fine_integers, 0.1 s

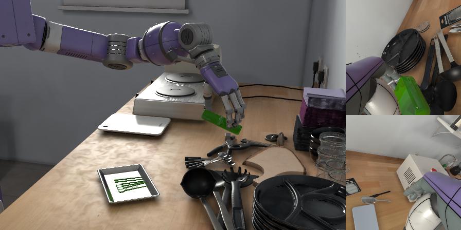R 459 71 1415, 0 0 -100, 100 0 0, 96, tips 15 -12 123, 21 106 124, 4 106 125, -13 107 122. L 452 595 1057, -1 12 -99, -100 -2 1, 71, tips 16 -4 125, 21 -89 125, 4 -90 125, -12 -84 122. Camera 1218 -45 1394, -80 52 -32, 54 84 2
45910,7147,141479,-22211,-22201,-3,9600,1492,-1202,12307,2112,10563,12425,394,10632,12533,-1256,10667,12163,45198,59499,105684,-21844,21473,1353,7060,1608,-378,12464,2066,-8907,12511,393,-8968,12545,-1228,-8360,12157

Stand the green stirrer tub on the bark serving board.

45921,7149,141472,-22208,-22199,5,9600,1492,-1200,12307,2112,10562,12425,393,10631,12533,-1256,10666,12164,46438,63688,105223,-21159,20237,3083,5616,1706,-1579,12465,2113,-8056,12518,406,-8644,12530,-1230,-8341,12155
